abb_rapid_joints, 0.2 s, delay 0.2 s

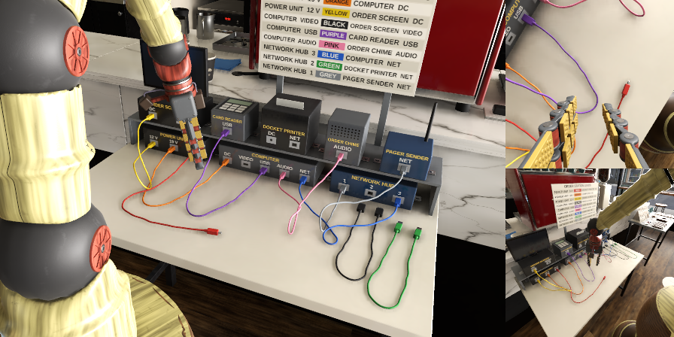R joints -39 9 29 99 -16 41 85, 484 304 170, 17 -10 -98, -55 -84 -1, 36. Torso joints 171. Base. Camera -83 -434 682, 62 60 -51, 71 -70 3
MoveAbsJ [-39.1,8.8,28.8,98.6,-16.3,40.8,84.6], vmax, fine, tool0;
g_MoveTo 35.9;
Set_torso [170.7];
Set_base [0.0,0.0,0.0];

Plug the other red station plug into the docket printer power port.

MoveAbsJ [-36.1,4.8,34.2,105.5,-19.0,35.9,101.2], vmax, fine, tool0;
